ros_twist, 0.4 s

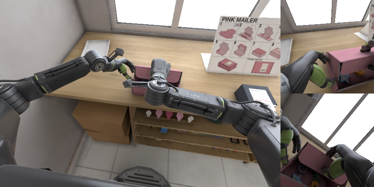R 547 4 945, 58 -3 -82, 82 -4 58, 35, tips 16 22 124, 23 72 125, 6 72 125, -10 41 60, -22 41 55. L 574 122 883, -2 -58 -82, -100 -4 5, 61, tips 18 -8 124, 24 -84 125, 6 -83 125, -9 -41 64, -21 -40 58. Base. Head 8 53. Camera 94 13 1372, 60 8 -80, 14 -99 0

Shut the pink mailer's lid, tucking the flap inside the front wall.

right_twist: {linear: {x: -0.028, y: 0.000, z: -0.057}, angular: {x: -0.03, y: -0.48, z: -0.01}}
right_gripper: {position: 0.020}
right_thumb: {thumb_x: 0.000, thumb_y: 0.000, thumb_z: 0.000}
right_index: {index_x: 0.000, index_y: 0.000, index_z: 0.000}
right_middle: {middle_x: 0.000, middle_y: 0.000, middle_z: 0.000}
right_ring: {ring_x: 0.001, ring_y: 0.001, ring_z: -0.004}
right_little: {little_x: -0.001, little_y: 0.000, little_z: -0.002}
left_twist: {linear: {x: -0.001, y: -0.001, z: -0.002}, angular: {x: 0.00, y: 0.00, z: 0.00}}
left_gripper: {position: 0.059}
left_thumb: {thumb_x: 0.000, thumb_y: 0.000, thumb_z: 0.000}
left_index: {index_x: 0.000, index_y: 0.000, index_z: 0.000}
left_middle: {middle_x: 0.000, middle_y: 0.000, middle_z: 0.000}
left_ring: {ring_x: 0.000, ring_y: 0.000, ring_z: 0.000}
left_little: {little_x: 0.000, little_y: 0.000, little_z: 0.000}
cmd_vel: {linear: {x: 0.000, y: 0.000}, angular: {z: 0.000}}
head: {pan: 0.00, tilt: 0.00}
